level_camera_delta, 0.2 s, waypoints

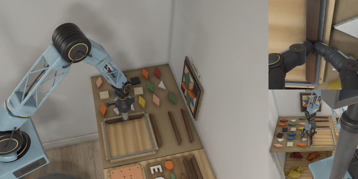R -106 1336 946, -1 100 -1, -20 1 98, 0, tips 0 -12 176, 30 98 176, 0 9 178, -30 98 176. Base. Camera 1376, -3 76 65, 100 4 0

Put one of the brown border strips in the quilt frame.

R501501500500500500512t500493500i500524484m500508500r500524484 B500500500
